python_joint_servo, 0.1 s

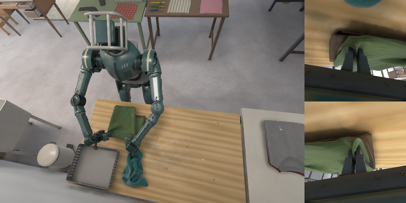R joints 68 14 -80 48 -81 97 -145, 487 -93 865, -49 22 -85, -8 -98 -20, 5. L joints 70 16 -84 47 102 -97 31, 493 113 870, -49 -21 -85, 6 -98 21, 10. Torso joints 438. Base. Camera 715 423 2035, -41 -16 -90, -15 98 -11
right.servo_j([1.192, 0.250, -1.403, 0.846, -1.421, 1.689, -2.532])
right.gripper.move(0.005)
left.servo_j([1.230, 0.279, -1.463, 0.828, 1.774, -1.692, 0.543])
left.gripper.move(0.010)
torso.move(0.438)
base.move(0.000, 0.000, 0.000)

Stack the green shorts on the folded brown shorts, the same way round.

right.servo_j([1.193, 0.250, -1.404, 0.847, -1.423, 1.689, -2.532])
right.gripper.move(0.031)
left.servo_j([1.231, 0.280, -1.464, 0.831, 1.774, -1.692, 0.545])
left.gripper.move(0.031)
